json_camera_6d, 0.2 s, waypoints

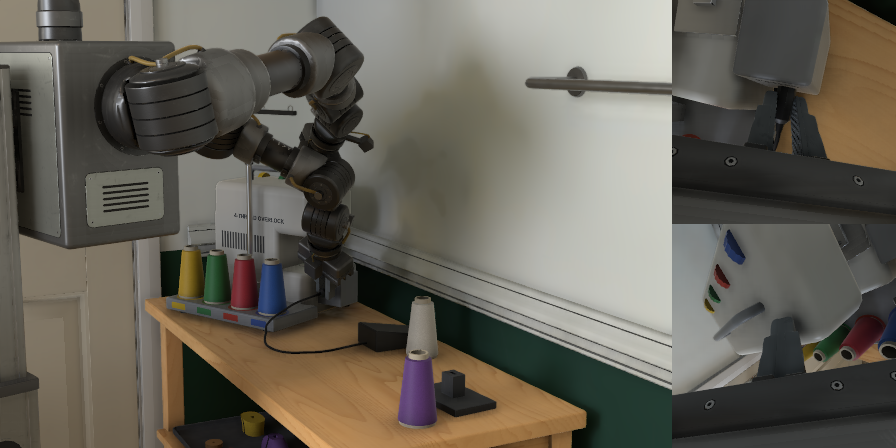R -58 -88 2045, -29 59 75, 33 80 -50, 0. L -21 133 2033, 0 69 72, 72 50 -48, 16. Base. Camera 544, 0 -99 -17
{"right": {"position": [-0.058, -0.088, 2.045], "rotation": [0.897, -0.102, 0.430, 0.332, 0.799, -0.501], "gripper": 0.000}, "left": {"position": [-0.021, 0.133, 2.033], "rotation": [0.691, -0.519, 0.503, 0.723, 0.501, -0.476], "gripper": 0.016}, "base": [0.000, 0.000, 0.000]}

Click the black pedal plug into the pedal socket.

{"right": {"position": [-0.058, -0.084, 2.046], "rotation": [0.886, -0.076, 0.457, 0.342, 0.772, -0.536], "gripper": 0.000}, "left": {"position": [-0.020, 0.133, 2.034], "rotation": [0.690, -0.537, 0.485, 0.724, 0.496, -0.480], "gripper": 0.000}, "base": [0.000, 0.000, 0.000]}
